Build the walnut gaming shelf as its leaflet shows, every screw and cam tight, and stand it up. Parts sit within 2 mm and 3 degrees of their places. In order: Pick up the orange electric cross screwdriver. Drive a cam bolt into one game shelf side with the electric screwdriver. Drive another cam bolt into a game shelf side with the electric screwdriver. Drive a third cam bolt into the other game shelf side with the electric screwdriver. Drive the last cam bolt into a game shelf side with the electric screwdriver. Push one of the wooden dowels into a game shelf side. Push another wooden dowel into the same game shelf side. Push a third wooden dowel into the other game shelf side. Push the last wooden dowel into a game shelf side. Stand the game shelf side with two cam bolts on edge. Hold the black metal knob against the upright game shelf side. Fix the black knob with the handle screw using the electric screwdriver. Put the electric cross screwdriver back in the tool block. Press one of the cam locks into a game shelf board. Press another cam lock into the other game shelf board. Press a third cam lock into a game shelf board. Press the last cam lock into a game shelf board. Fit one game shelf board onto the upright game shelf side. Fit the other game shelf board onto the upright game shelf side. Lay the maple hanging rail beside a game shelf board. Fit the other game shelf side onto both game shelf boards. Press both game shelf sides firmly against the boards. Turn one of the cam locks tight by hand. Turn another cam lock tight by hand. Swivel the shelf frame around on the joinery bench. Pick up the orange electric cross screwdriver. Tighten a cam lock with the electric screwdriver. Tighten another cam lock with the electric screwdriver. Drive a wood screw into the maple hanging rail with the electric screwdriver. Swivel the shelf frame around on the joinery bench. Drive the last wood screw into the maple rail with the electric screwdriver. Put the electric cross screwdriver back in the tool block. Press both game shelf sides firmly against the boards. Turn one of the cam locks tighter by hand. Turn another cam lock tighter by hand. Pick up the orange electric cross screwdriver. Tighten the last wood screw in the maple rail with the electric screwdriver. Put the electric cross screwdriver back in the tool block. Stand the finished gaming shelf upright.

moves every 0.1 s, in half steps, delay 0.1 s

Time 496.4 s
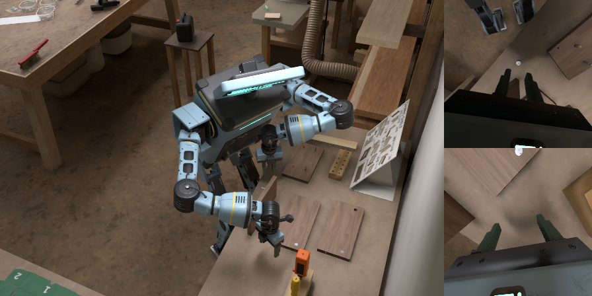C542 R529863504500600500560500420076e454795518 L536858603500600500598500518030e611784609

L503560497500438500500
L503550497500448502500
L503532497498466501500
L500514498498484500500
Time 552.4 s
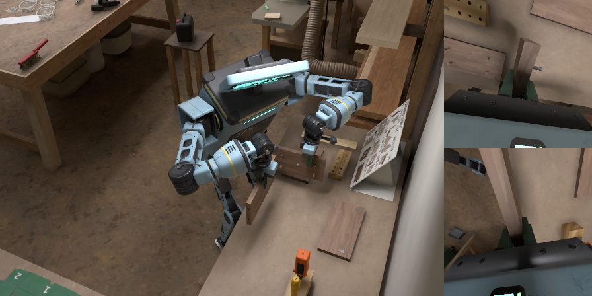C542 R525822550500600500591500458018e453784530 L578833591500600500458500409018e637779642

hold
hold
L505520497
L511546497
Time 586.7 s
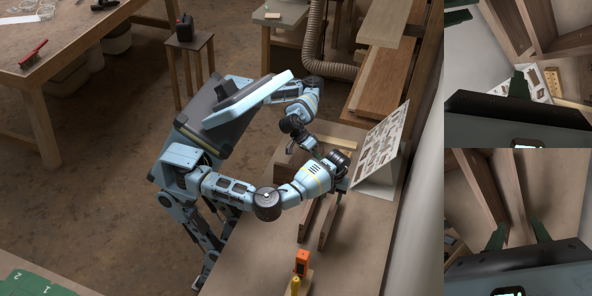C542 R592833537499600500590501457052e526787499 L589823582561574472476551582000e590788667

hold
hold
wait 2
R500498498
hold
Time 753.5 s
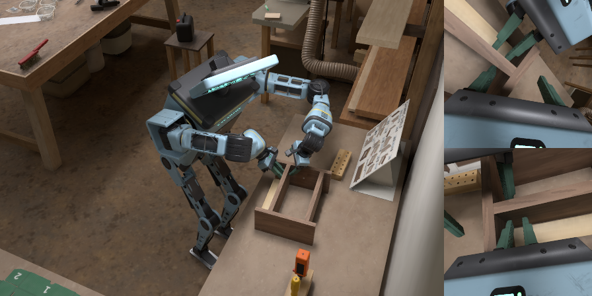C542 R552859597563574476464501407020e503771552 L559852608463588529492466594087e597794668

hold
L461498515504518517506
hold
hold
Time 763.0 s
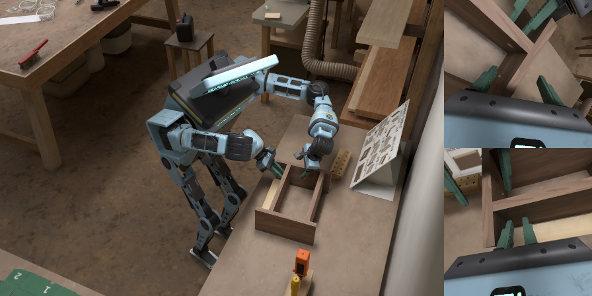C542 R551858597566571474463500407020e503770553 L573853602470591530499469595084e595793663

L521500491498502493500
hold
hold
L500500500
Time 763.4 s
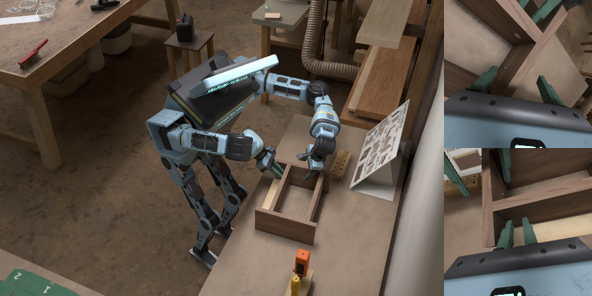C542 R551858597566571474463500407020e503770553 L576853601473592529498470595084e595792662

hold
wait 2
R491500504 L500482500
R482492508 L500462500
R486462507 L500438500e500462506
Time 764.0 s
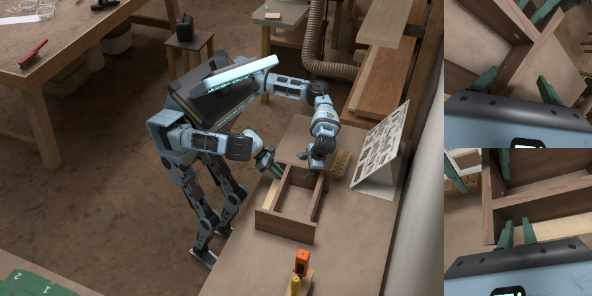C542 R549857598566571474463500407020e503770553 L576849601473592529498470595084e595791662

R493428502 L500426498500500502466
R496412501 L492432492493512502500
R496406499 L482454481489528503500
R498394493500500502500 L472474470483546504500
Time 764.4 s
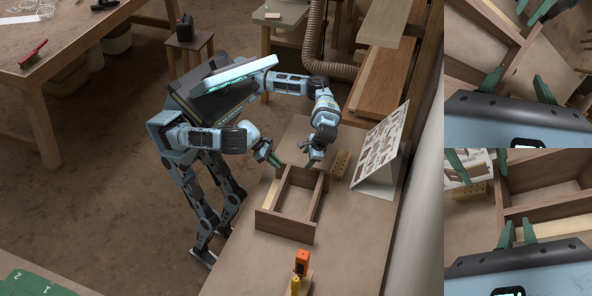C542 R548839598566571474463500407020e496757551 L575835599475593527508474596053e594783661

R494390482499502504500 L464492462478560507500
R487412445502508509500 L461500459476564506500
R477436410506512516500e402486422 L461500457476566506500e485500469
R465444392509510515500e384506409 L462500455478566505500e483496467
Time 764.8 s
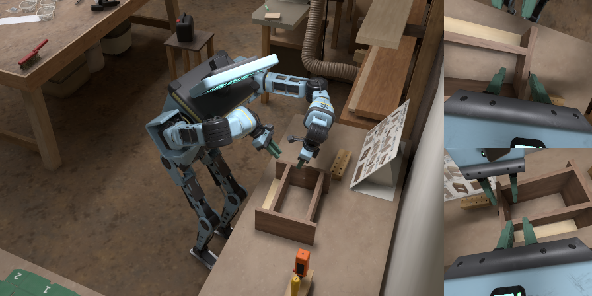C542 R545819587560576473459500409020e479746541 L566834590481596520553492584050e592784655

R454444394510506511500e376522411 L461500457479566503500
R449442397509502506500e367534420 L461498459479566501500
R447444400508500502500e364540435 L461498459482566500500
R442442401503498495500e364552450 L461500459484568498500
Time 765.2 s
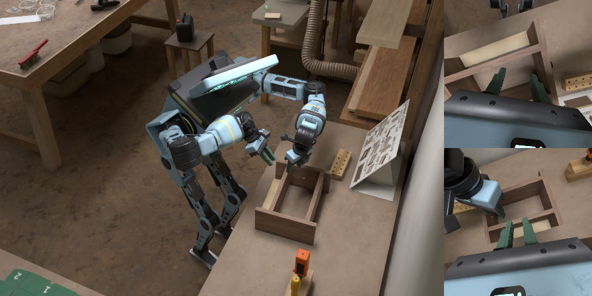C542 R534807565555580478457505410020e449753523 L558834581488598513588504548050e587784648

R439442406496494491500e365554464 L461500457484568498500
R437450421487492486500 L461498457484568496500
R443456438480490483500e395550492 L463498460486566497500
R467474467486494490500e443534496 L464498462489564495500
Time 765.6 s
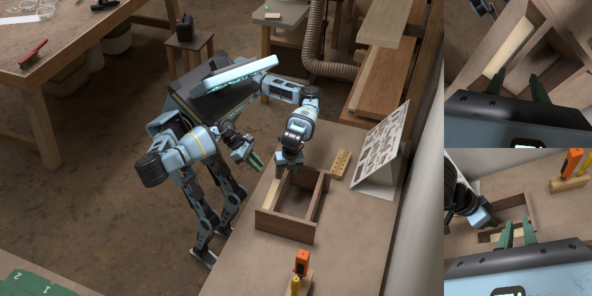C542 R522797549563574476462503408020e427761519 L550834573495600507600505504050e583784642

R490494489e486512499 L468500463489560493500
R502500499 L478500474491544496500
R502500500 L485500484494528499500
L492500492498514500500
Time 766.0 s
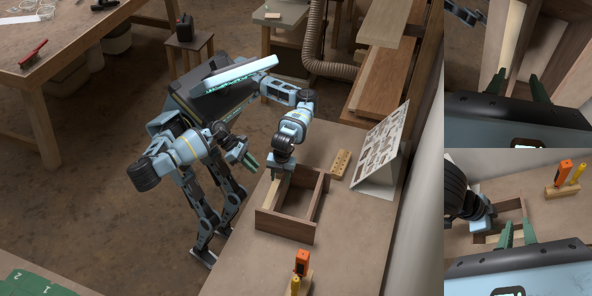C542 R520794546566571474463500407020e420766518 L544833566500600500593500464050e578784635

hold
hold
hold
L502512507
L506528516
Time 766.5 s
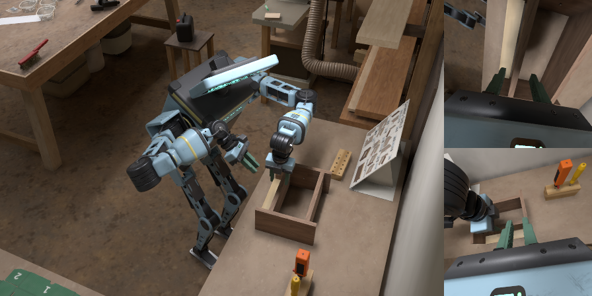C542 R520794546565571474463500407020e420766518 L543834566500600500593500462050e578784635

L511548523
L512560526
L506562516e513528516
L503560505e503524505
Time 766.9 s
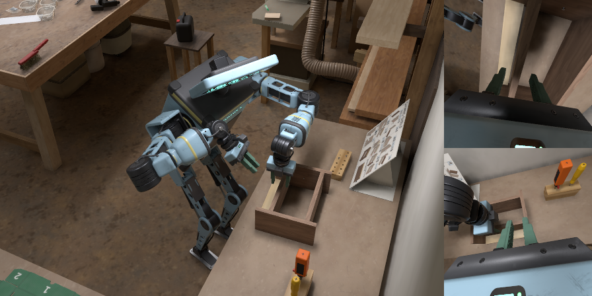C542 R520794546566571474463500407020e420766518 L545843570500600500593500462050e581789639

L500556500
L500552500
L500536500
L502520500
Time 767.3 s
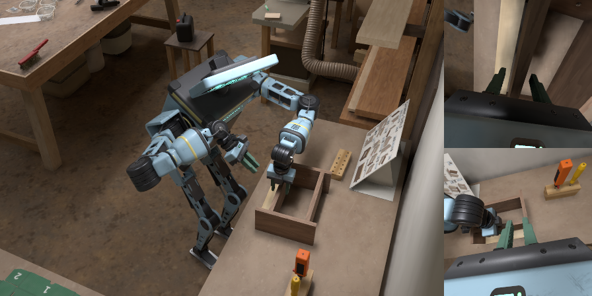C542 R520795546565571474463500407020e420766518 L545855571499600500593501462050e581795639

L500510500
hold
hold
L500498500500500498460
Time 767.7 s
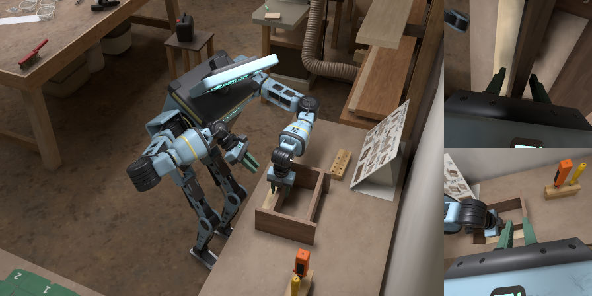C542 R520794546565571474463500407020e420766518 L545858571499600500593501462050e581797639

L500498500500500498460
L500500500500500500460
L500500500500500500464
hold
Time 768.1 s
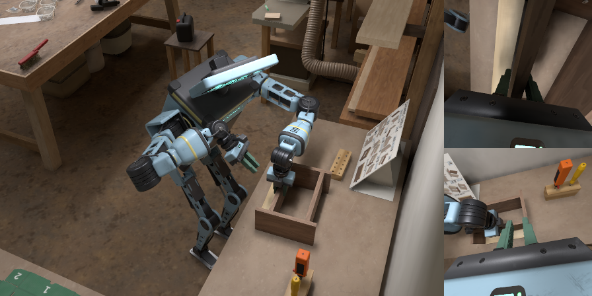C542 R520794546566571474463500407020e420766518 L545858571500600500593500462022e581797639

hold
hold
L502500500498500500500
hold
L500500500
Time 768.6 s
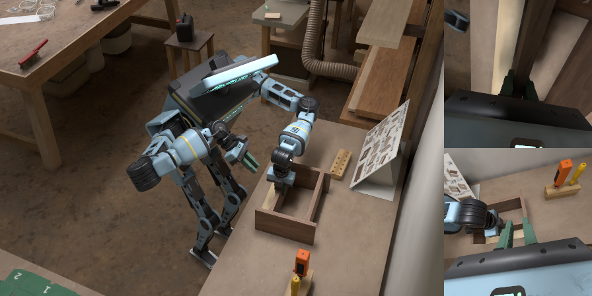C542 R520794546565571474463500407020e420766518 L545858571500600501593501462018e581797639

hold
L500500500498502500500
L503500503498508500500
L504500507498516500500
L507498514500526498500
L508498518500536498500
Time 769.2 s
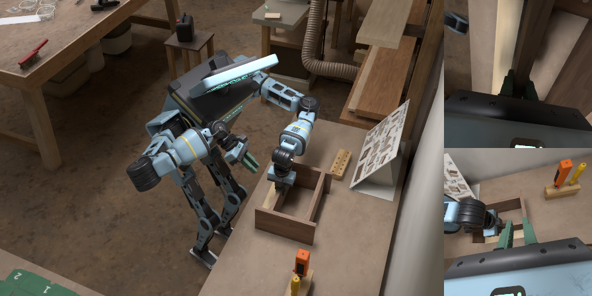C542 R520795546565571474463500407020e420766518 L546858572499600500590501456018e582797641

L511498521500542498500
L513498522500544498500
L515498522500548498500e516488520
L519498521500552498500
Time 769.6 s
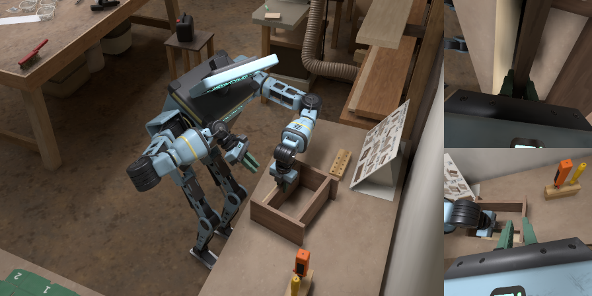C542 R520795546566571474463500407020e420766518 L549858577499600500572501431018e586796645

L522498520500552498500
L522498520500554498500
L524498518500554498500
L527498517500554498500
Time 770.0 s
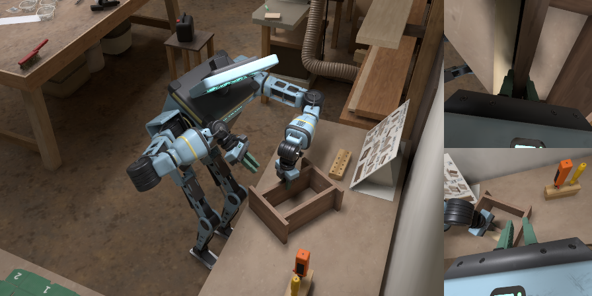C542 R520794546566571474463500407020e420766518 L554858581500600500542500409019e589795650

L526498513500554498500
L527498509500554498500e509490515
L527498507500554498500e507488512
L528498505500554498500
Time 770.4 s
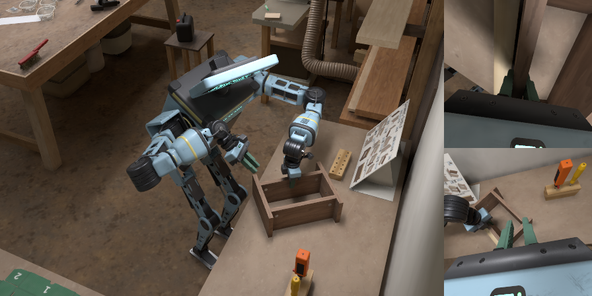C542 R520795546565571474463500407020e420766518 L559858583500600500510500400019e591795653

L528498503500554498500
L527498500500554498500
L527496499500554498500
L526496494500554498500
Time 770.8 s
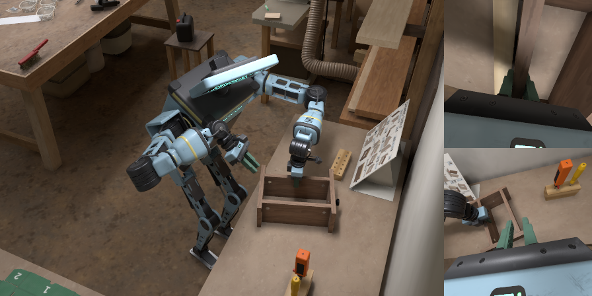C542 R520794546565571474463500407020e420766518 L565858583500600500472500404020e592794655

L525496492500554498500
L523496491500554498500e499490496
L519496488500552498500
L517496488500546498500
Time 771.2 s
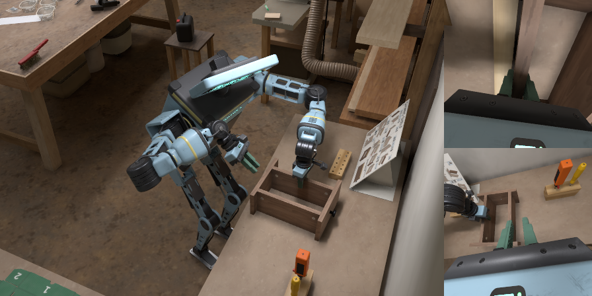C542 R520795546565571474463500407020e420766518 L571858582500600500439500421019e592794656

L510498494500528498500
hold
L499498504
L499498504500502498500
